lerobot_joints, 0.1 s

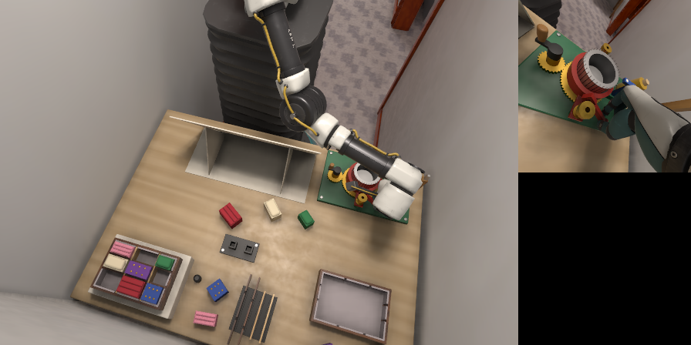R joints 31 27 56 54 -89 -101, 481 -392 53, 10 -12 -99, 11 99 -11, 0, tips 14 36 124, 17 55 126, 6 44 63, -9 41 57, -22 41 51. Torso joints 448. Base. Camera 268 -831 953, -17 41 -90, 93 37 -1
{"j1.pos": 30.8, "j2.pos": 26.9, "j3.pos": 56.1, "j4.pos": 54.1, "j5.pos": -88.8, "j6.pos": -101.0, "grip.pos": 0, "thumb_x.pos": 14.2, "thumb_y.pos": 36.3, "thumb_z.pos": 123.7, "index_x.pos": 16.8, "index_y.pos": 54.6, "index_z.pos": 126.2, "middle_x.pos": 6.0, "middle_y.pos": 44.0, "middle_z.pos": 63.2, "ring_x.pos": -9.5, "ring_y.pos": 41.0, "ring_z.pos": 56.6, "little_x.pos": -21.7, "little_y.pos": 41.4, "little_z.pos": 51.2, "t1.pos": 447.6, "forward.pos": 0.0, "left.pos": 0.0, "turn_left.pos": 0.0}

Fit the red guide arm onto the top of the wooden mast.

{"j1.pos": 30.0, "j2.pos": 28.0, "j3.pos": 60.4, "j4.pos": 55.3, "j5.pos": -91.2, "j6.pos": -98.1, "grip.pos": 0, "thumb_x.pos": 19.3, "thumb_y.pos": 63.2, "thumb_z.pos": 112.1, "index_x.pos": 21.6, "index_y.pos": 24.4, "index_z.pos": 110.7, "middle_x.pos": 6.0, "middle_y.pos": 45.0, "middle_z.pos": 62.3, "ring_x.pos": -10.5, "ring_y.pos": 43.0, "ring_z.pos": 55.7, "little_x.pos": -21.4, "little_y.pos": 41.4, "little_z.pos": 50.9, "t1.pos": 447.6, "forward.pos": 0.0, "left.pos": -0.1, "turn_left.pos": 0.0}
